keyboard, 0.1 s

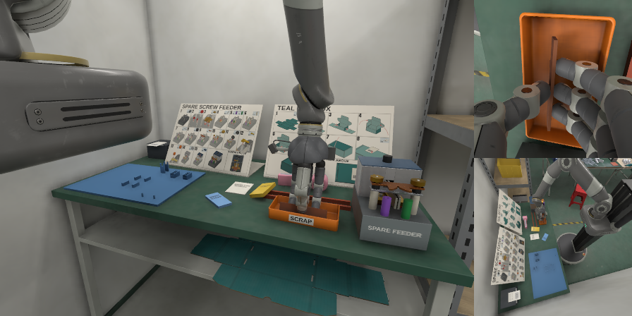R 168 290 578, -8 98 -17, 40 19 90, 1, tips 0 -14 176, 30 10 178, 0 10 178, -30 9 179. Base. Camera 1130, 0 27 96, 100 1 0

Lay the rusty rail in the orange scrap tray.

> z5 thumb 0 -1 0 index 0 1 0 middle 0 1 0 ring 0 1 0
